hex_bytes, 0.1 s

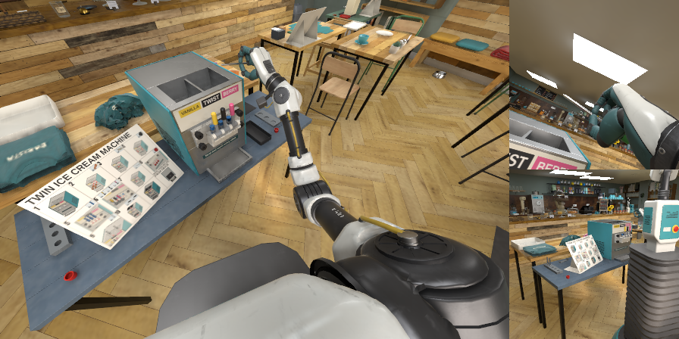R -50 248 640, -72 25 65, -12 -96 25, 0, tips 18 37 107, 19 52 108, 7 45 63, -10 43 56, -22 42 51. Base. Head -20 52. Camera 1450, 1 80 60, 100 -1 0

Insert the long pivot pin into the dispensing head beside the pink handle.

7FE8007FB800800800FFF80080080080080080080080080080080080080080080081C76A7FD800800
